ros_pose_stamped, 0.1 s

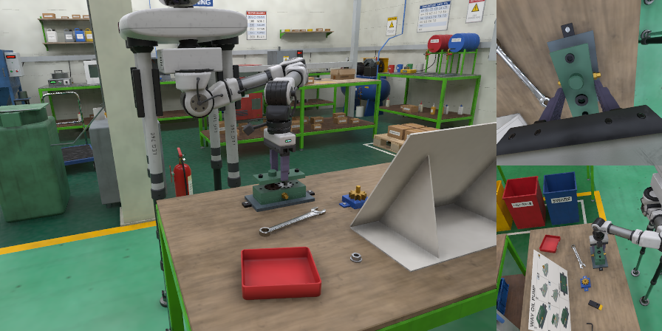R 594 151 84, 0 1 -100, -100 -1 0, 56. Base. Camera 1435 -237 414, -90 31 -31, 34 94 -3
pose: {position: {x: 0.5941, y: 0.1511, z: 0.0843}, orientation: {x: -0.710, y: 0.704, z: 0.003, w: 0.002}}
gripper: {position: 0.0557}
base: {forward: 0.0000, left: 0.0000, turn_left: 0.000}

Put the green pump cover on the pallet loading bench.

pose: {position: {x: 0.5965, y: 0.1448, z: 0.1109}, orientation: {x: -0.711, y: 0.703, z: 0.003, w: 0.002}}
gripper: {position: 0.0457}
base: {forward: -0.0001, left: 0.0002, turn_left: 0.000}
